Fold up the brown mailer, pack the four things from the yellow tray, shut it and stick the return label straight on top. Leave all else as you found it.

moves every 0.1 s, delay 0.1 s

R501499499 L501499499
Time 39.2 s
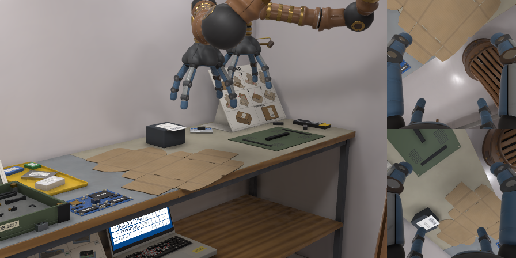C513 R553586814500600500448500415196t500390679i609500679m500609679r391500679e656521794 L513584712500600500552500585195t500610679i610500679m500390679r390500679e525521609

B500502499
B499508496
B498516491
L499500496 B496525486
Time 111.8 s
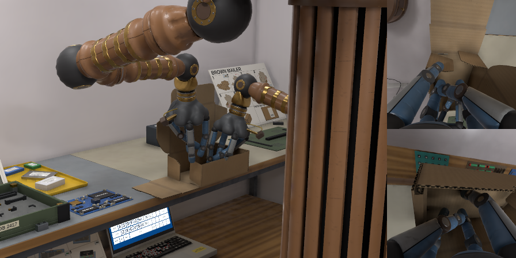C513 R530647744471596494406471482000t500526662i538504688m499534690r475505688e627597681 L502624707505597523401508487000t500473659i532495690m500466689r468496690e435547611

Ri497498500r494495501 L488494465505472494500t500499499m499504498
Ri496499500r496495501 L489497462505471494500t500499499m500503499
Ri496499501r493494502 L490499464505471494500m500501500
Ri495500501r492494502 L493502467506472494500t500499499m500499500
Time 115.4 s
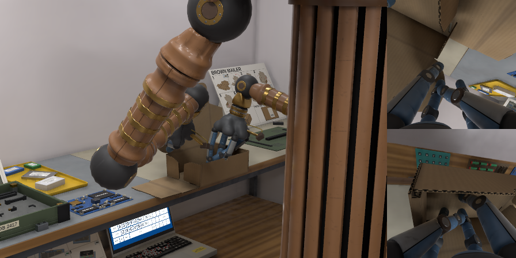C513 R530647744470595497406470482000t500526662i529505687m499534690r474504689e628598679 L481624709463570562520571432000t500472660i532495690m499464690r468496690e460600578

Ri509498503r468491502 L517504456499501502500m500503499e505512469
Ri508498503 L520509453497502504500t500500499m500501499e501508469
Rr474492502 L522514450495504506500e496503471
Ri511499504r473493503 L523519450495504506500m500500499e492499473
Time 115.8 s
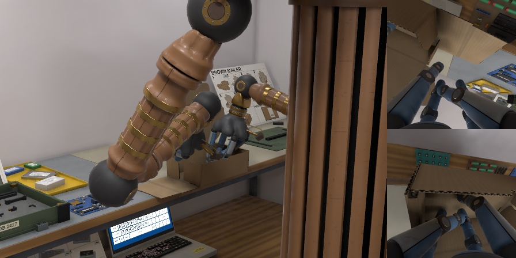C513 R529647743471596497406471481000t500526662i526504686m499534690r467502688e628598679 L490627689462569562514571431000t500472660i532495690m499464690r468496690e462605563

Ri511499504r476493503 L522523453496504506500t500498498m500502500e489497476
Ri511499504 L521529456497503505500t500499499e489496480
Ri512499504r478494504 L520534459497502504500
Ri514499504 L513525473497501503500t500499499
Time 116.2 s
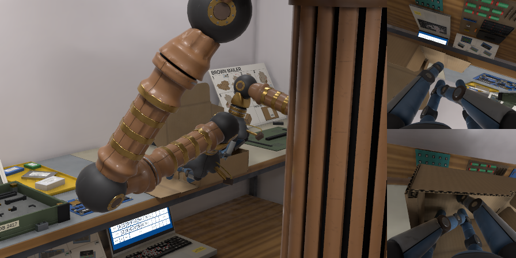C513 R529647743471596496406471481000t500526662i524505687m499534690r465502687e628598680 L500639666460568562503569427000t500472659i532495690m499464690r468496690e456603550

Ri516499504 L506511490m500501500
Ri518499505r479494504 L501503499
Ri519499505 L500501500499500500500
Ri521499505r480494504 L500500500
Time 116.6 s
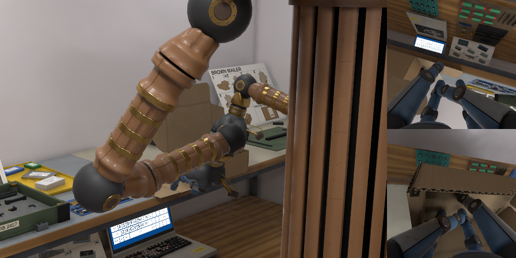C513 R530647744471596496406471481000t500526662i525505688m499534690r466503688e627597680 L501642664459568561502567426000t500472659i532495690m499463690r468496690e456603549

Ri520499504r480494504 Lt500498498
Ri527498504r480494504
Rr481493504 L500509500504497501500
Ri523498504r481493504 L497531498515491503500t500498498
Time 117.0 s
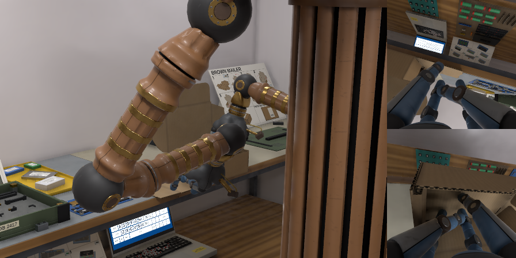C513 R530647744471596496406471481000t500526662i527506688m499534690r467504689e627597680 L501642664459568561503568427000t500472659i532495690m499463690r468496690e456603549

Ri524498504r481493504 L495547497523487505500t500498499
Ri524497504r478492503 L495547501527486506500
Ri525497504 L494540506525487505500t500497497
Ri525496504r478491503 L492532509519490504500t500499499
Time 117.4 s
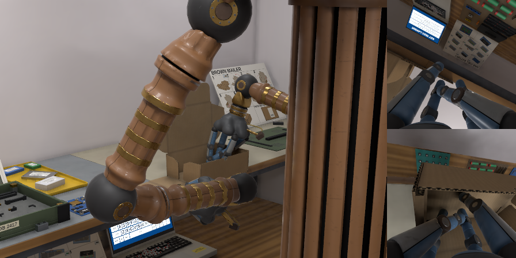C513 R530647745470595496406470481000t500526662i529507689m499534690r468505689e628597680 L498660665442542570508589454000t500471659i532495690m499463690r468496690e463608546

Ri526496504r479491503 L489524513513492504500t500499499
Ri527496504 L484518519508494503500
Ri527495504r479490503 L483507519505497502500t500499499
Ri528495504r480490503 L487486512502499501500
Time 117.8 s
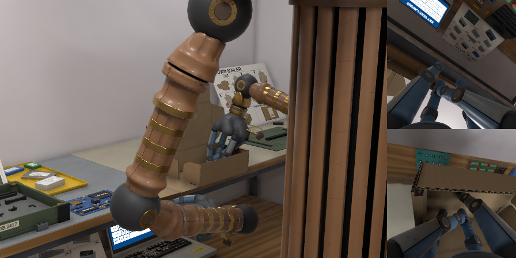C513 R530647744470595496406470481000t500526662i529506689m499534690r468505689e628597680 L491668672431524569507596473000t500471659i532495690m499463690r468496690e476614550

Ri529495504 L494470504499500501500
Rr481490503 L499465500498501502500e490495496
Ri529495504 L503464501498502502500m500503500
Ri528495504r481490503 L505464503496505501500m500503500
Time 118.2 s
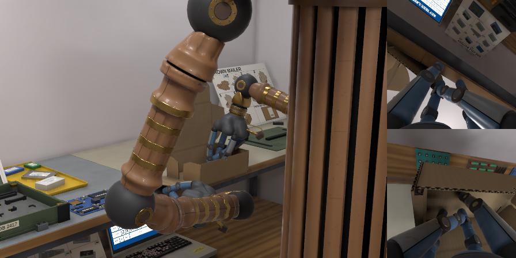C513 R530647745470595496406470481000t500526662i530506689m499534690r468504689e628597680 L490654673432525569505595470000t500471660i532495690m499464690r468496690e471612549

L507464505493508501500t500499499m500505499
Ri527494504r481489503 L508465507490511500500t500499499m500507499
L509467509485513500500t500499500m500507498
Rr481489503 L508469510480516500500t500500499m500507498
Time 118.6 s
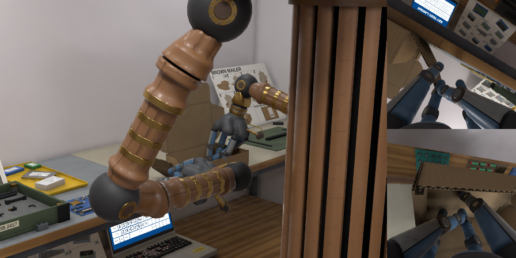C513 R530647745470595496406470482000t500526662i531506689m499534690r468504690e628597680 L493641675441534573500591458000t500473661i532495690m499464691r468496690e464608549

Rr480489502 L505472510477519499500t500500499m500505498
Ri525493503r482490502 L501478509477520498500t500499499m500506498
Rr486490502 L498483508477521498500t500495495e475481514
Rr491490501 L497484510477522498500t500498498m500504498e489492510
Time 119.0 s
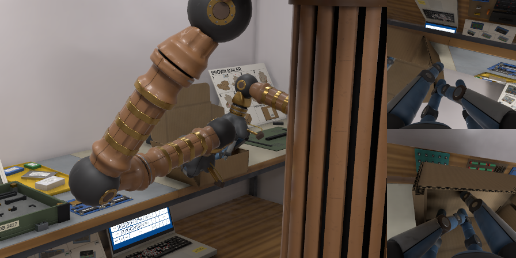C513 R530646745470595495407469482000t500526662i534507690m499534690r465503691e628597680 L495630679466563570483569429000t500472660i532495690m499467689r468496690e450599554

Ri524492502r490491501 L496485512478522497500t500500499m500501499e505503509
Rr485491502 L496486514480523496500m500500499e507502516
Ri522492502 L496488517481524496500m500500499e490487529
Ri517492502 L494489519482524495500t500499499m500499500
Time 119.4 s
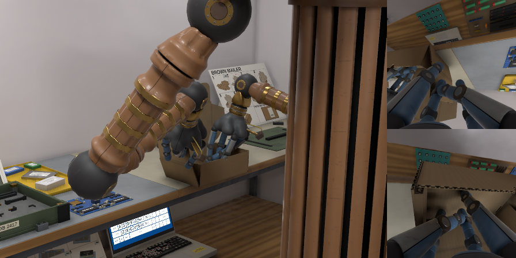C513 R529646745470595496406470482000t500526662i536506691m499534690r464502691e628597680 L495625684488582556462549422000t500473659i532495690m499467688r468496690e451599558

Ri515491502r485492502 L494489522482524495500t500499500
Rr486492502 L493489525482525494500t500499499m500497501
Ri518491502 L493489526483523493500m500500501
Ri519491502r485493502 L495492518490514495500
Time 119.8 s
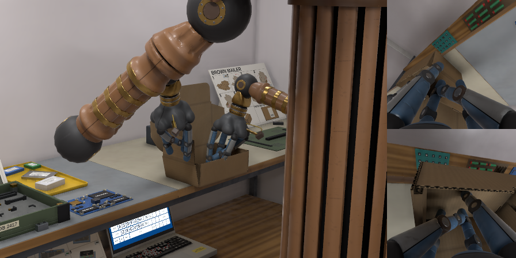C513 R530646745470595496406470482000t500526662i536506691m499534690r464502691e628597680 L493621692512594532437532430000t500472659i532495690m499465689r468496690e440584578

Rr486493502 Lm500501500
Ri518491502r486493502 L500500500t500499499
Ri517490502
Rr487494501 L500501503499500500500t500498499
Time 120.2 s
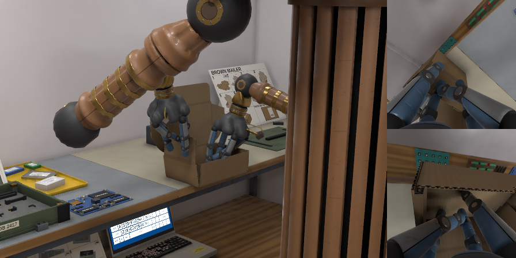C513 R530646745470595496406470482000t500526662i536506691m499534690r464502691e628597680 L492619695518595526432531433000t500472659i532495690m499466689r468496690e438578585

Ri517490501 L502503516497500500500m500501500
Ri517490501r491494501 L504504530496500500500
L509505533495500501500
Ri517489502r489494501 L513505530494500502500e513481541
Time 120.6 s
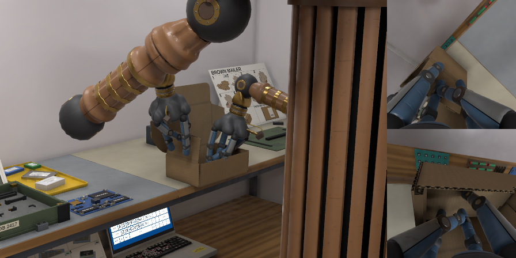C513 R530646745470595495406469482000t500526662i538506690m499534690r465503691e628597680 L493621704518596521432527432000t500471659i532495690m499466689r468496690e440575593

Ri515489502r491495501 L519505526494500505500t500499500m499504499
Ri514489502r489495501 L522505524494500507500t500500499m499500500
Ri513489502r492495500 L523508521493500508500t500501500m499499500
Ri512489502r489495500 L520512518493500508500t500501499m499502500
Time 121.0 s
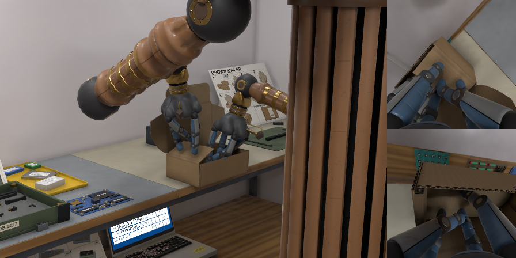C513 R530646745470595495406469482000t500526662i538506690m499534690r465503691e628597680 L501623714511599510430515430000t500472660i532495690m499467689r468496690e448566612

Ri511488502r492495500 L515516513495500507500t500501500
Rr489495500 L509520508496500506500m500502500r498500500
Ri510489503r493495499 L505524504496500504500m500500499
Ri510489503r498495498 L502526502497500503500t500499499m500500499r498499500e514501509
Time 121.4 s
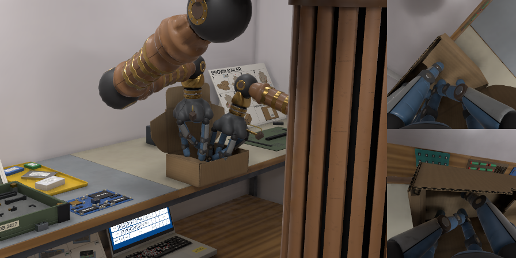C513 R529646744470595496406470482000t500526662i535505689m499534690r461503690e628598680 L506630719501600501429502429000t500473660i532495690m499467689r468497690e459562624

Ri510489503r502495497 L500526500497500503500t500499500r499500500e511501506
Ri511489502r495495501 L498525499497500503500t500499499
Rr485496503 L497523497497500504500t500499500
Rr493496503 L495518496497500504500m500501500r499502500
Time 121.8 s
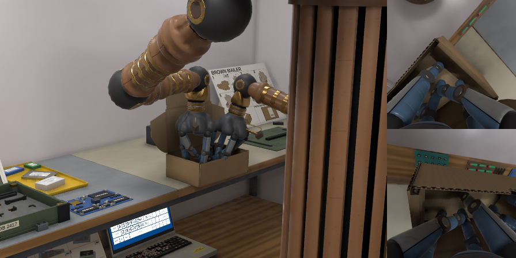C513 R529646743471596495406471481000t500526662i532505690m499534690r466503688e627597680 L506641719497600496429495430000t500472659i532495690m499466688r468495689e464563628

L494510495495500505500i501500500
L493503493493499507500r500503500
Rr497495501 L493498492494500507500i500501500r501503500
Rr497495501 L491498491495500506500m500502500r501506500
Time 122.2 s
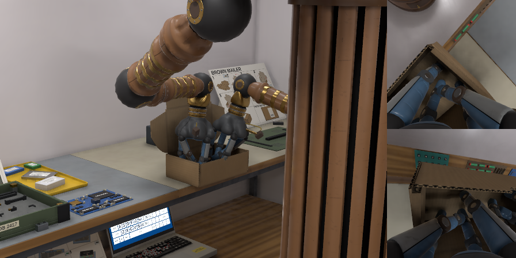C513 R529646744471596494406471481000t500526662i534505690m499534690r465504689e627597681 L504645717488599488430483430000t500472660i532492689m499466689r468492689e468562631

Rr497495501 L488499489496499504500t500499499r501507501
Rr498495501 L487499488i500506500r501508501
L490500491i500507500m500503500r500509501
Rr498494501 L494500495t500499499i500508500r500510500
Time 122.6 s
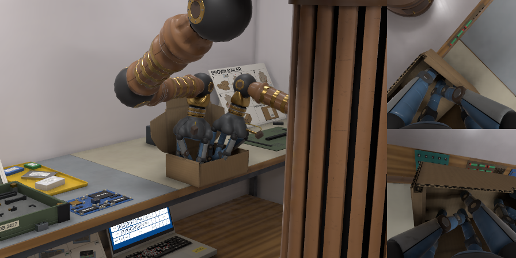C513 R529646744471596494406471481000t500526662i535506690m499534690r466504689e627597681 L501644713485598485431479431000t500470658i532488689m499465689r468488689e468562630

Ri509488501 L495497496498500502500t500499500m500503500r500512500
Rr495494502 L496493496498500502500t500499500i499510501r499513500
Ri509487501r495493502 L497490497498499502500i499511500m500503500r500514501
Ri508487501r497493501 L497489498498499502500t500501500i499511500m500502500r500515500
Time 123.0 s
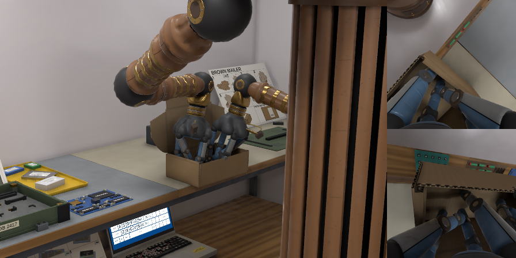C513 R529646744471595494406470482000t500526662i536506690m499534690r468505689e627597681 L500643713483597484431477431000t500471659i533490689m499463690r467490689e467561631

Ri507487500r497493501 L497492499t500500499i499512500r501516500
Ri506487500r497492501 Li499513500m500504499r501517500
Ri507487501 L495500497503500497500t500499500r501518500e489501493
Ri505487501 L495503497507500493500i499512500r502518499
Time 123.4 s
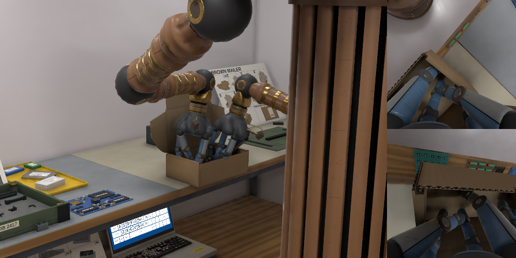C513 R530647745470595494407469482000t500526662i538506690m499534690r469505690e628597680 L501641713483597483431476432000t500472660i532493689m499463690r467494690e468560632

Ri504486501r495491501 L494506496508499492500i499511500r501517499
Ri504486501r494491501 L494509495506499493500t500499499m500502499
Ri503486501r494490501 L495512496504499495500r501515499
Ri503486501r495490501 L495514496i500508500m500501499
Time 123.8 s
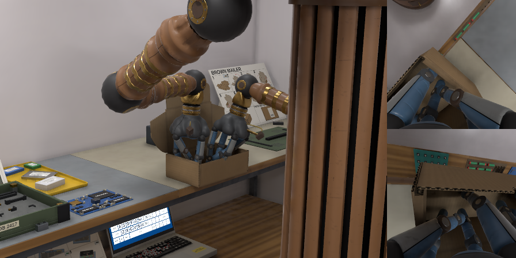C513 R530647744469595495407469482000t500526662i537506690m499534690r468505690e628597680 L501643713494600495429492430000t500471660i531496689m499464690r468497689e460564624

Ri502486501 L495515496500499499500m500506499r500513500
L495516496i501506501m500508498
Ri501485501r496489501 L494518496i501504501r499511500
Ri499485500 L494520495t500503502i501503500m500507498r498509500
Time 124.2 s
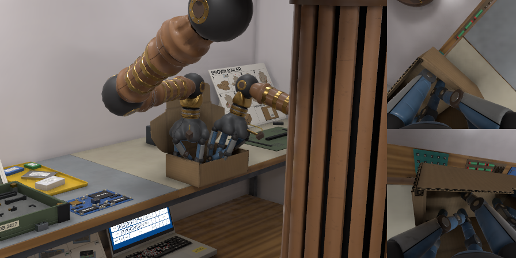C513 R530647744469595494407469482000t500526662i535506690m499534690r467505690e628597680 L501645714495600496429494430000t500468657i532499690m499464690r470500689e460566623

L493519494t500504503i500502500m500507498
Rr495488501 Lt500505504i501501500r497507500
Rr494488501 Lt500506504i503500500m500506499r497506501
Ri501485500 Li504499500r497505501
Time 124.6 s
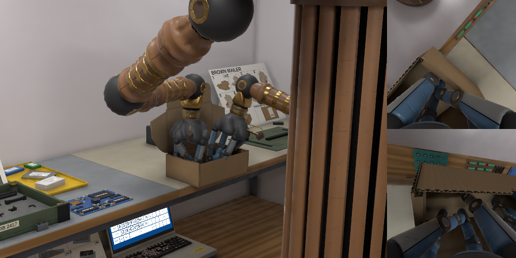C513 R530646744469595494407469482000t500526662i534506690m499534690r467505690e627597680 L502646714495600495429493430000t500466655i529500690m499464689r470501689e461566624

Ri500484500r493488501 Li504498500r497504501
Rr494487501 Lt500508506i507496501r495503501
R501513499501498497500i501484500r494487500 L493519493t500509506i506496501
R504507500503489494500i502484500r495487500 L493514494t500510507m500507498r495502501
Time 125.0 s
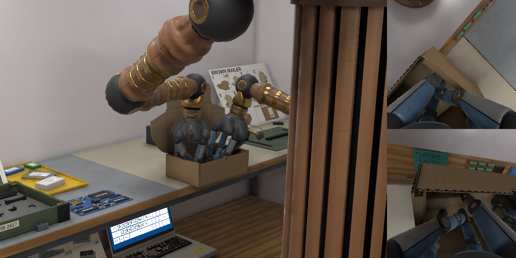C513 R530646744469595494407469482000t500526662i534506690m499534690r467505690e627597680 L502645714494600494429491430000t500466653i526497689m499463689r469501690e462566624

R507499501504480490500r496487500 L494510494t500512510r495501501
R509493504505475488500r498489500 L494505493t500512510m500504499r495500501
R509489504506474489500i502489500r498493500 L495501494503500497500t500513512m500501499r495499500
R510486506506474490500i501491499 L497496495t500511510r501497499
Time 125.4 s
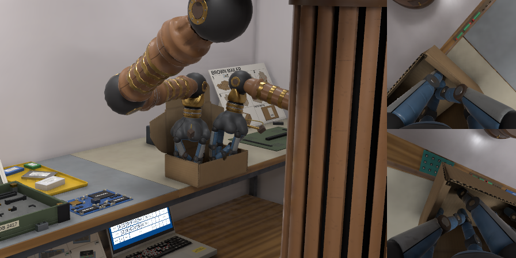C513 R532645745483598493414481453000t500527661i535493690m499535690r465494690e627592687 L501645714493600493430491430000t500469654i526495689m499465689r463501691e462566624

R510487507505476490500t500502499i497508499r499497500 L500492495t500510509r505496499e493499495
R511489509507485489500t500502498i497511500r499498500 L502489497t500503503m500501500r504496499e494496497
R511492509509494489500t500503497i498512500m500498500r500501500 L502489498502500498500t500499500
R509495507507498493500t500505495i499508500r500502500 L500493497t500496497m500502500
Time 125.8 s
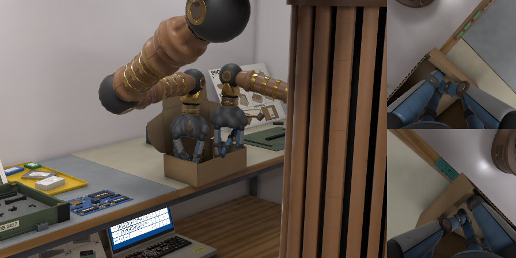C513 R537640749502600502429502430000t500527661i532500690m499535690r464494690e626583695 L501640714495600496429494430000t500476662i526495689m499466688r467496690e459565623

R504498505t500502498r501503500e498492506 L494497496t500494496i505500501m500503500r501501500
R489499507t500503498m500496499r501503500e486489510 L482499500t500493495i506501501m500504500
R473499511t500503498m500495499r502503500 L470500505500499499500m500503500r501504500
R464499512500500500500t500504496r502503500 L463501508t500498499i507504501m500504499r501505500
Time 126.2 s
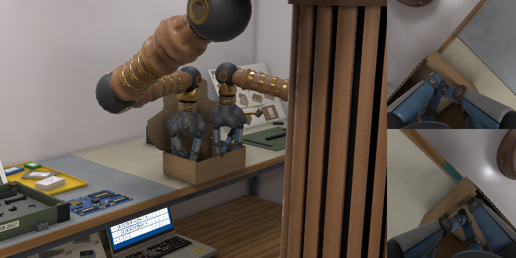C513 R535640752504600504430506429000t500528661i532505690m499536690r465502690e625580697 L497640714496600496429494430000t500471659i526492688m499466689r467493690e457564622

R464499511t500502498m500496499r503500500 L462500509500499500500t500500499i508504501m500501500r502506500
R466498511501499501500t500499500m500496499r504499500 L464499509t500501500i509503501r502506500
R467498511t500501499i500499500 L467499508t500499498i510503501
R468498511t500500499m500497499r501497500 L468499508501499501500t500500499i510503501m500501500r501506500
